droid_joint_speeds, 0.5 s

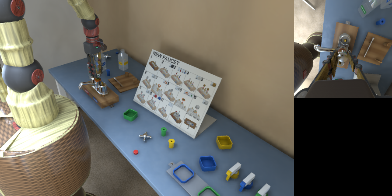R joints -31 3 40 104 0 34 -72, 426 235 154, -1 0 -100, 98 22 -1, 36. Torso joints 280. Base. Camera -101 -818 809, 52 62 -59, 77 -64 0

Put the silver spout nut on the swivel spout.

[0.00, 0.00, 0.01, 0.01, 0.00, -0.02, 0.00, 0.80, 0.000, 0.000, 0.000, 0.000]
